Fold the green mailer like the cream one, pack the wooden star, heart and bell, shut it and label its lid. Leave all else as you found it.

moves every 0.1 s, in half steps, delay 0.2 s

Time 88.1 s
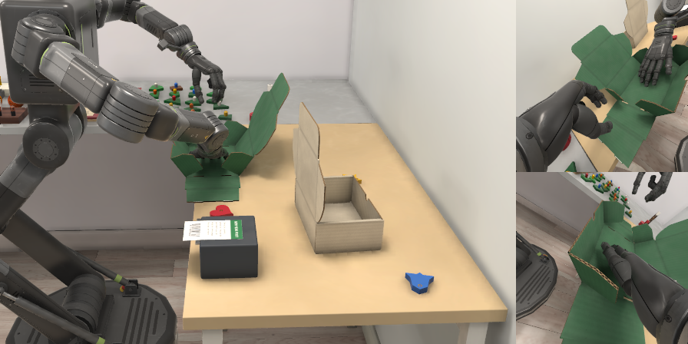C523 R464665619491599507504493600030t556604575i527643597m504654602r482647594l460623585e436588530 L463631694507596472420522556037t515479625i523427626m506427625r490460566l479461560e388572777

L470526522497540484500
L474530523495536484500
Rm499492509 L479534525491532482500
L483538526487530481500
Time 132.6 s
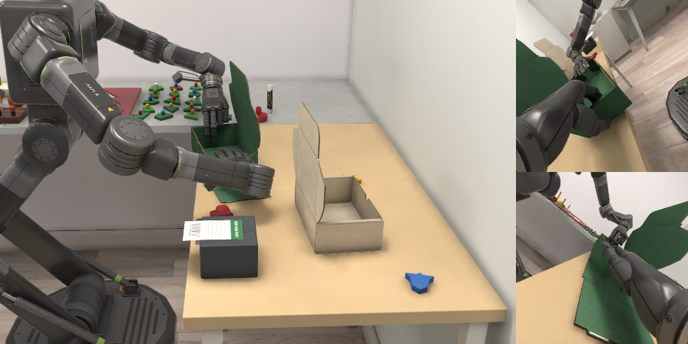C523 R481663604482583553477444580029t556604574i527642598m504653602r483644597l460623585e432609539 L467651669506598480491520597023t516472625i524435625m506435625r490461561l478460557e413605759

R496510501496502499500l499498502 L497520495r499498511l501500501
R487510500496504499500 L496510492499502508500r499498512
R475510498496510501500 L498508493499504508500r499497512l501501501
R461510498497516501500 L497508495499508508500r499496511
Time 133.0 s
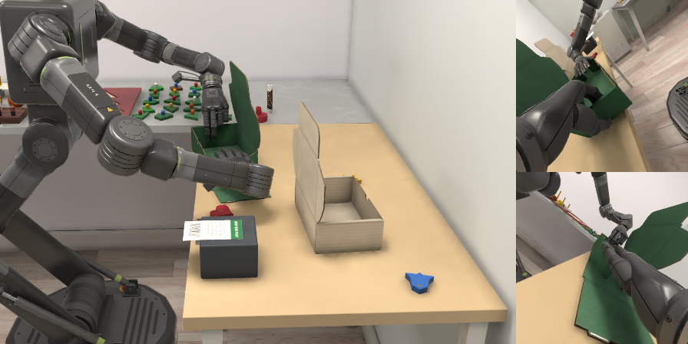C523 R481663604484583553477444580029t556604574i527642598m504653602r483644597l460623585e432609538 L467651669506598480490521597023t516472625i524434625m506435625r490462564l478460559e413605759

R448510498497520501500i501499502 L501510498501512504500r500496510
R442508498498524499500e433490441 L501512498501514504500
R443508501498524499500i501500501e436484444 L502512501501514504500r500496506
R447506502497522501500 L502514501503512505500r499497504
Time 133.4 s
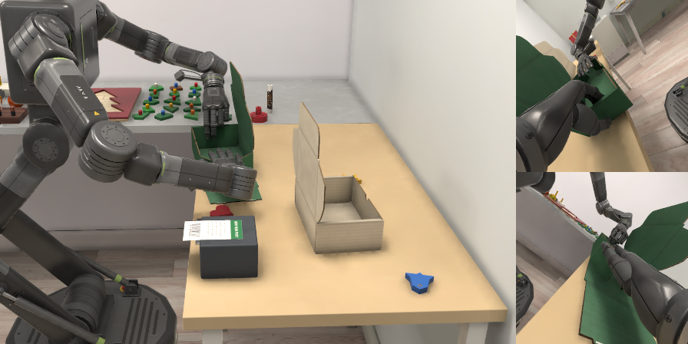C523 R474664603489583554486445582029t556604574i527643598m504653602r482644597l460623585e424609531 L467650669503598479495522597023t516472625i524434625m506435625r490460570l479461560e414605758

R459502504500518500500 L502514501503510505500r499499504
R470500503500514500500t499500500i499497503l500501499 L502514501503508505500r500500502
R484500503i499500499l501501499
Rt501500500 Lr500500501
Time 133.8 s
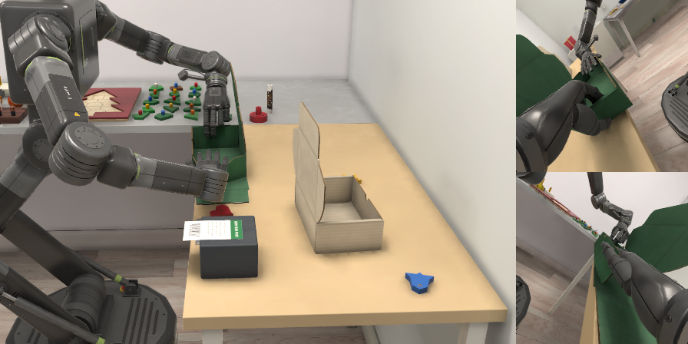C523 R465665603497583555498445584029t556604574i528642599m504653602r483644597l459622586e412606521 L467650669501598479502521598023t516472625i524434625m506435625r490458571l479461560e416605757

Rt503499500i499501498 Lr500501501
Rt502500500i499502498 Lr500501500
R500500500t499501500i500501499 Lr500501500
R501496498494500500500i500501499 Lr500501500
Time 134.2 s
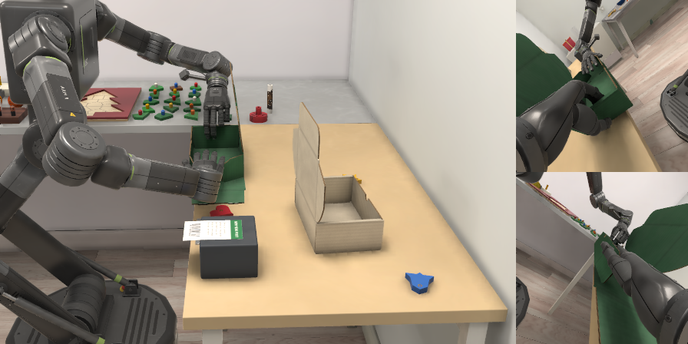C523 R464665603497584555499445584029t557603574i527642598m504653602r483644597l460623585e411606520 L467650669501598479502521598023t516472625i524434625m506435625r490459569l479461560e416605756

R500486494481500500500t497501501i500501499 Lr500501500
R499474489468500500500t498500501 Lr500500501
R499468485462500500500i501500500 Lr500501501
R496470486465500499500l499500500 Lr500501501
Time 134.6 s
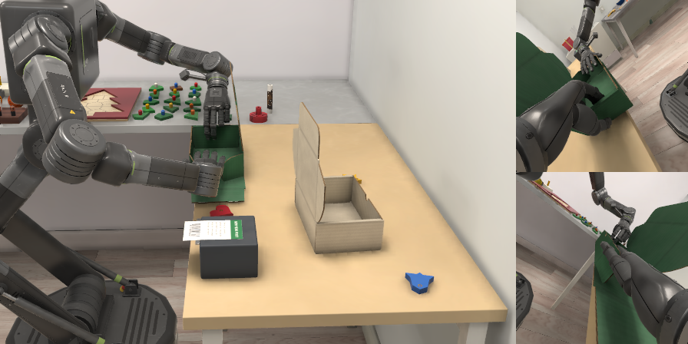C523 R464663602497589546499454589031t558603575i526644596m504653602r483644597l461623585e412601518 L468650669501598479503521598023t516472625i524434625m506435625r490459567l479461560e416605756

R486480491479500500500t497501500
R475492498 Lr500501501
R470498501t500500499
R475494500500500500500 L499508502501500503500t499503500i500497500m500496500
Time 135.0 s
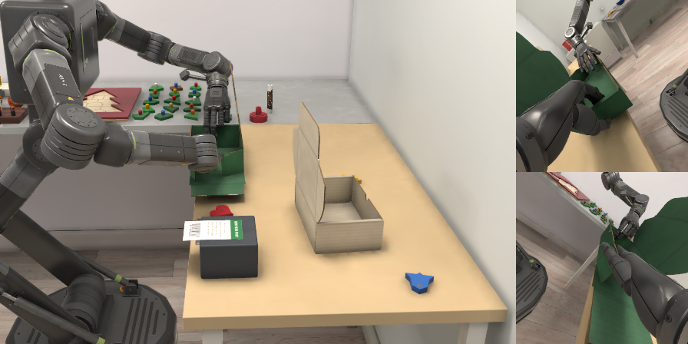C523 R462659599497595531499469595030t555604575i527644596m504653602r483644597l460623585e412595516 L468650669501598479502521598023t516472625i524434625m506435625r490460566l479461560e416605756

R492474498i500500501 L498500499503500503500t499509500i500491500m500491500e506492500
R509458492498502499500 L497492495504500501500t500514500i500486500m500486500
R512456476496510501500 L496484492506498502500t500516500i500484500m500484500
R503468463493518502500 L497478491508498501500
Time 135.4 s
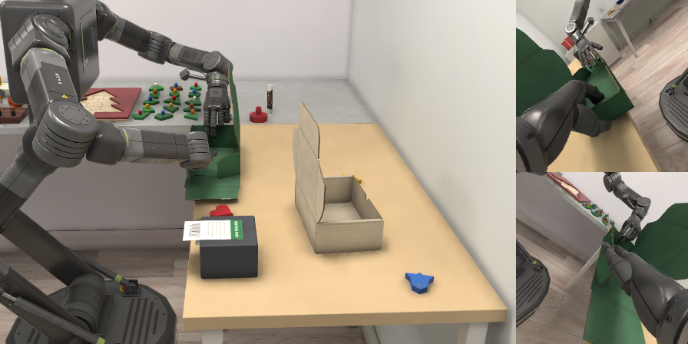C523 R459655599497595531500469595030t555604574i527644597m504653602r483644597l460623585e410592513 L467650668500598481502519598040t515480625i524425625m506426625r490460567l479461560e417604756

R495478456492524504500 L497482491515500500500r500499499
R494484458493526502500 L497490489521500500500
R493488462493526502500 L499496489525500500500
R495492465493524502500 L500498487528500498500
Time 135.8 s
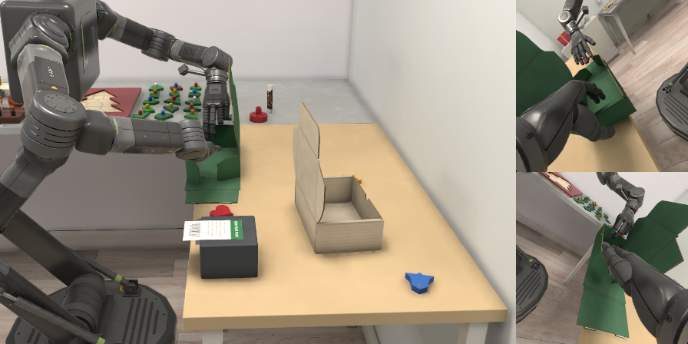C523 R460650591500596526514474596030t555604574i527644597m504653602r482644597l460623585e403585509 L467647667500599489502511599062t515491625i524415625m506415625r490460566l479461560e421602755

R496496467493524502500 L499506485534500500500
R496502467495526503500 L500514481534500500500
R496508467496526501500 L505516485528500498500
R497514470496524501500 L510516489518500497500
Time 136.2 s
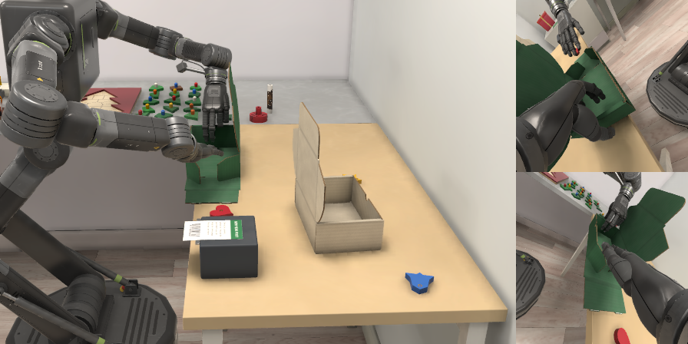C523 R459650585502597523527478594030t555604574i527644597m504653602r482644597l460623585e399581507 L467648665500600507502493600062t515492625i524415625m506415625r490460566l479461560e427600751

R499524477496520501500 L511516493513500500500
R501530484497516501500 L510520495508500501500
R501522490 L507522498506500500500
L502526501
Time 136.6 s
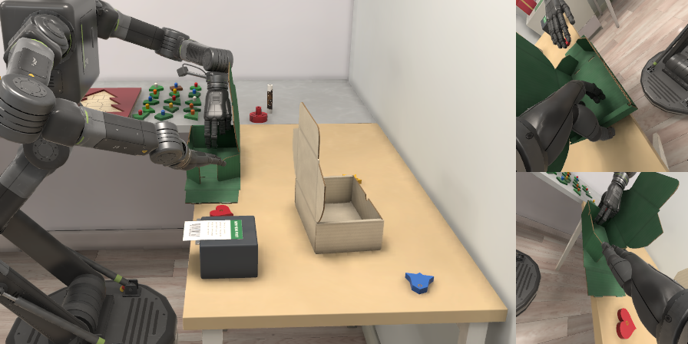C523 R459653579505598520541480589030t555604574i527644597m504653602r483644597l460623585e394578505 L469651663500598519502481598062t515492625i524415625m506415625r490460566l479461560e433600745

R499500502 L499524502
L497522501
Lt500500499i499499500
L499516504
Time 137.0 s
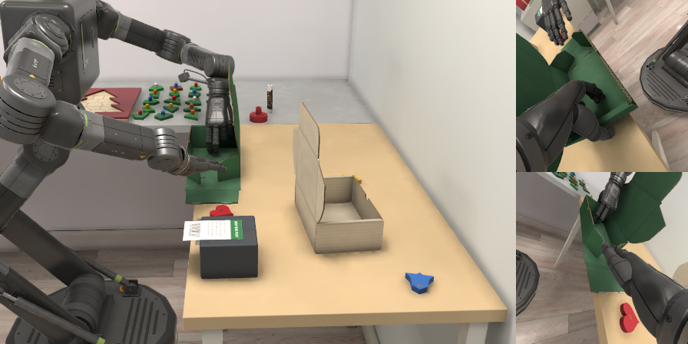C523 R459655578505598519544480588030t555604574i527644597m504653602r483644597l460623585e394578505 L469655663500598520502480598061t515492625i524416625m506416625r490460566l479461560e433602743

hold
Li500496501m500497501
Lm500496501
Li499495501
Lt500499501i499494501m500495501
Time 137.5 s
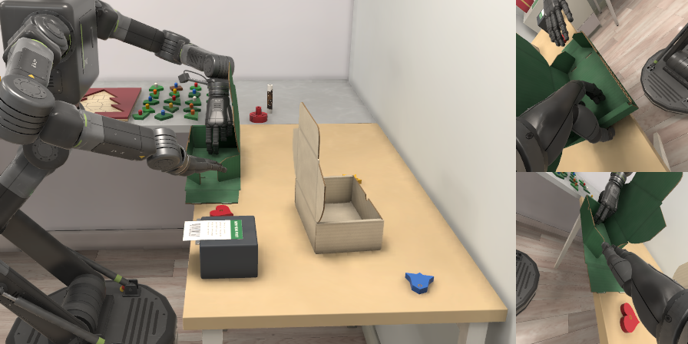C523 R459655578505598519544480588030t555604574i527644597m504653602r483644597l460623585e394578505 L469655662500598519502481598060t515492624i524417625m506417625r490460566l479461560e433602743

R500498500
Li500493500
Lt501499500m501495500
R501498503 Li500492499
hold
Li499492500
Rt505497502i500497503m500499501 Li499492500
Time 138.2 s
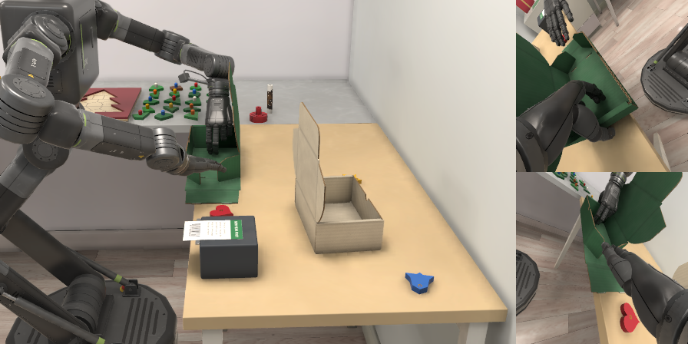C523 R459655578505598519544480588030t555604574i527644597m504653602r483644597l460623585e394578505 L469655662500598519502481598061t515492624i524416625m506415625r490460566l479461560e433602743

Rt521477515i499488512m500491508r500487512l501496503 Li499491500
Rt519447534i498478519m501478517r503443523l503475516
Rt492421545i498471521m502463520r506406498l513434511 Lm500496501
Rt447411535i498479513m502464514r507417456l518424477 Li499490500
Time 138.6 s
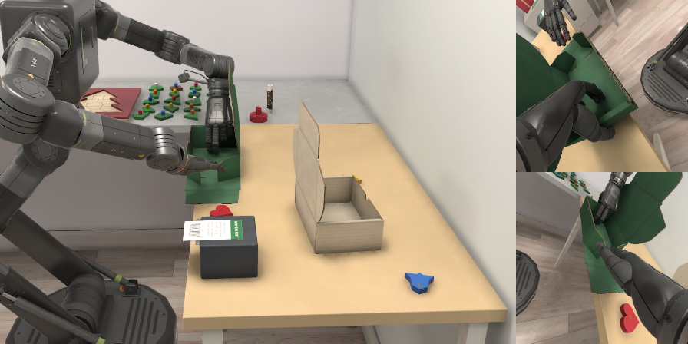C523 R459655578505598519544480588041t575581589i526632609m505643612r483623614l461614592e394578505 L469655663500598519502481598062t515492624i524416625m506414625r490460566l479461560e433602743

Rt447437517i499484508l512448460 Lt499500500
Rt465467501m500491501l509484469
Rt488486497i500496502r500499493l504499489 Li499490500
R502498501t491499499i500495501m500498500r500500495l501501494 Li499489500m501496502
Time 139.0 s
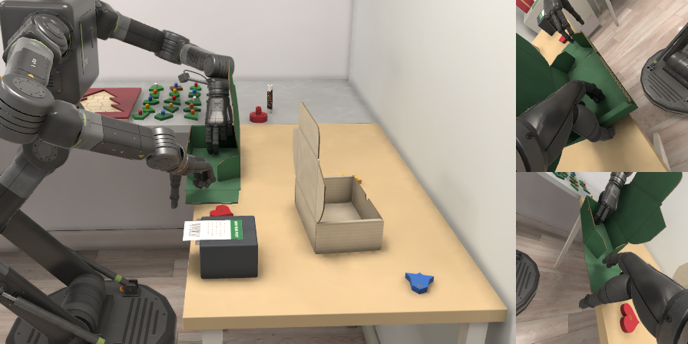C523 R459655578505598519544480588096t527497626i524608623m507608625r490540572l477539568e394578505 L469655663500598519502481598062t515492624i524416625m506414625r490460566l479461560e433602743

R509472511501510503500t494507500i500490501m500493500
R516436528503522505500i500489500m500488500
R517420552503528503500t499506500m500488500
R510432573505526497500t500505500m500495500
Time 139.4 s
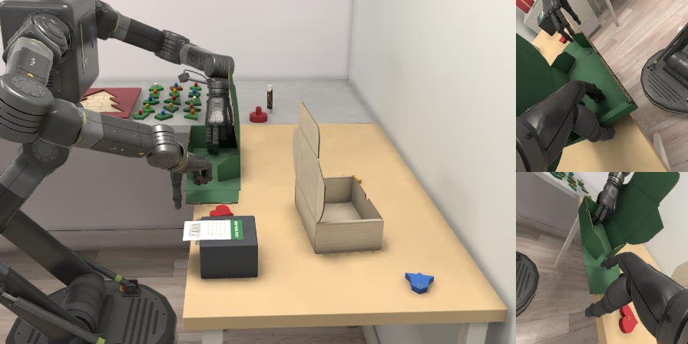C523 R460652579505598520547480586089t516495624i524597626m506602625r490540566l479539560e394578505 L469655662501598519502481598062t515492624i523415626m506415626r490460566l479461560e433602743

R507456582504522495500i500499500 Li500491500
R507480578502522492500t500502500m500499500
R510498568498522493500
R511516562498524493500 Li500492499
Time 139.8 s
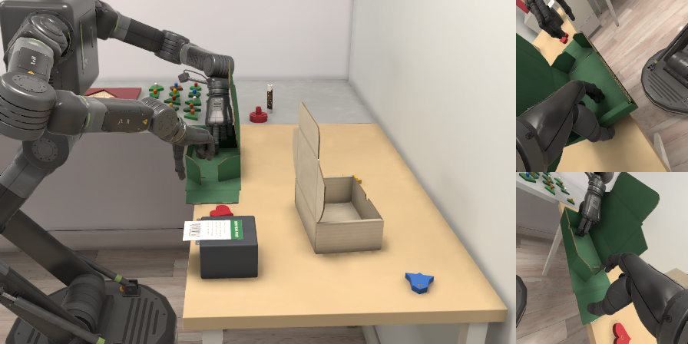C523 R461641592510597520560478577077t516501624i524592625m506594625r490540566l479539559e395577505 L469655662501598519502481598063t515492624i523413626m507414626r490460566l479461560e433602743

R516542562498522493500e537592535 Lm500497500
R521560557t500503500i500497500m500497500e533598540
R528548545499496497500t500506500m500498500e535566534 Li500493499
R536520533498480499500t500501500i500499500m500499500e543518524
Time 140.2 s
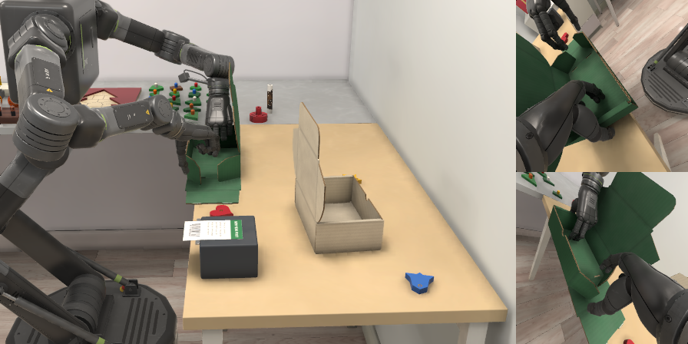C523 R463646604516597517569476568076t515501624i524592625m506593625r490540566l479539559e403588510 L469655662501598519502481598063t515492624i523413626m507414626r490460566l479461560e433602743

R536504531498470499500t500503500i500497500m500496500
R532500538500468500500t500509500i500495500m500495500r500500499l500500499
R521502545503466503500t500520499i499490500m500491499r500500497l500500497 Li501494500
R513500550506464508500t500520499i499490500m500491499l501500497
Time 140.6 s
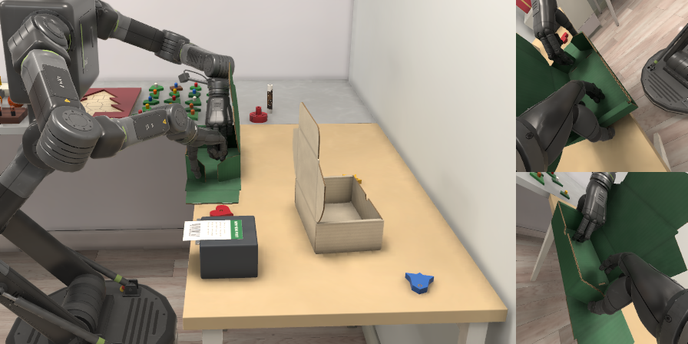C523 R469650611515597518560476577068t516505624i524588625m506589625r490540566l479539559e410596515 L469655662501598519502481598063t515492624i523413625m507414625r490460566l479461560e433602743

R503500556506462513500t501522496i499489499m500490498r500500497
R493500554506464513500t501509499i500496500m500496500r500500497l501501498
R483502547505468510500t499488501i501502500m500500501r500500502l500500502 Li501495500m499497501
R478506535505474510500t499481503r500500502l500499503
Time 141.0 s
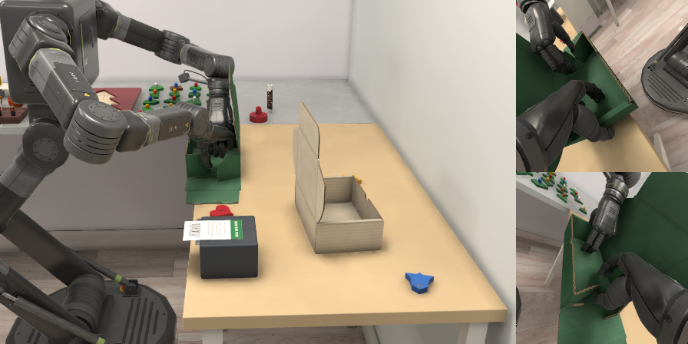C523 R471651621504597524541476588032t516529622i523575625m506577624r490540562l479539556e421595521 L470655662501598519502481598063t515492624i524413625m507414625r490460566l479461560e433602743

R478506529503476509500t499482501r500500502
R475508526503478509500t501497500i500498500m500497500r500500503l500500502
R466504527503474509500t501509499m500498500r500500502l500500501 Li500495501
R465502518501478509500t502518498i500495500m500496499r500501499l500501498 Li500496501
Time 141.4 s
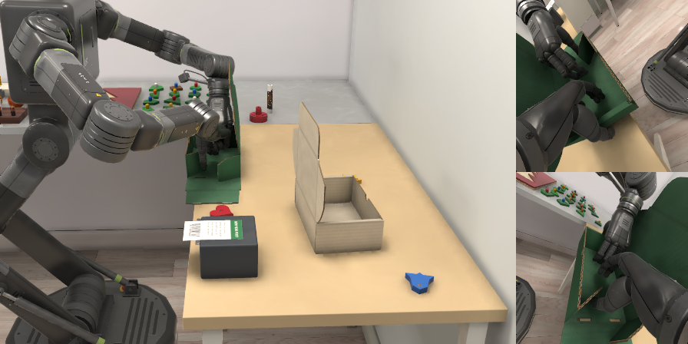C523 R466652629493596526525476594051t514512624i524578625m506578625r490540565l479539559e428597527 L470655662501598519502481598063t515492624i524413625m507414625r490460566l479461560e433602743

R495500496500498500500t502525496i499491499m500492498r500500497
R525500474498518493500t502521496i499491499m500492498r500500497l501500497 Lm499497500
R535498463499528491500t502521493i499488497m500489497r500500497l501501498
R527496462499526491500t502513496i500491498m500491498r500500497l501501498
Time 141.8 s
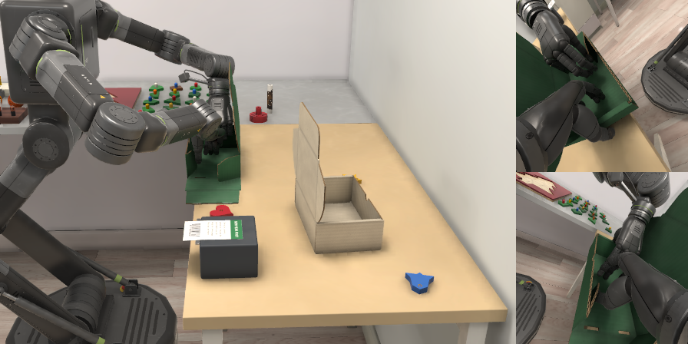C523 R463652630489596526520476595023t515533622i523570625m506571623r490540563l479540557e429598528 L470655662500598518502482598063t515492624i524414626m506414626r490460566l479461560e433602743

R517494466498522493500t499480505i501504502m500503503r499501503l500500502e479478472 Lm500499500
R514494463497524491500t498478507i501505503m500504504r500500505l500499504
R511496451495530490500t499481505 Lt501500500i501496499m501499500
R504490440495534490500t500498501i500498500m500498500r500500502 Lm501500500
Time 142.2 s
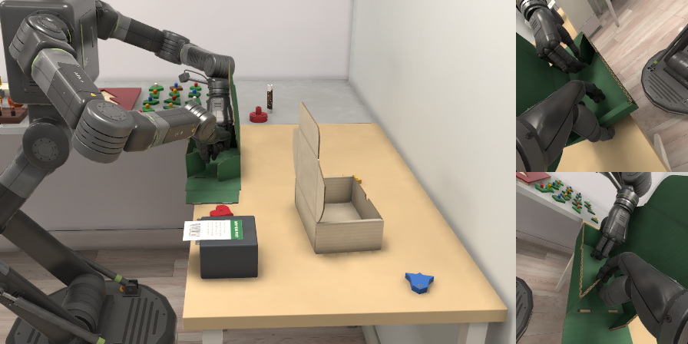C523 R468652623498596526534476591016t516535622i523566625m506566624r490540563l479540557e425595523 L470655662500598518502482598063t515492624i524414626m505413625r490460566l479461560e433602743

R500464441497534497500t501507499m500498499
R496442448501534503500t501512498i500497499m500497499r500500498l500500498 Li500496500
R496440453506536508500t500501500i501500500m500501500r499500500l500499500
R494456454507538511500t500501500i500499500m500499500r500500499l500499500 Lm501500501
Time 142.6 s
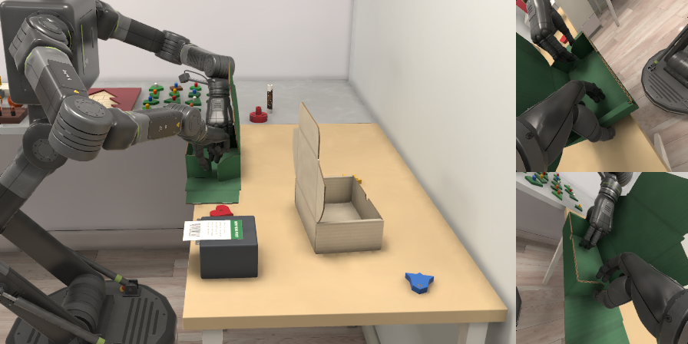C523 R469646611508597523554476581018t516532623i523565625m506565625r490540566l479539559e414590514 L470655662501598519502481598064t515492624i524414625m506413625r490460566l479461560e433602743

R496468455506538513500t499495501i500501501m500500501r500500501l500500501 Lt500499500m501501501
R497478457506538513500 Li499496501
R502488463506540513500 Lm501501502
R507502473506540513500i500499500 Lt499499500
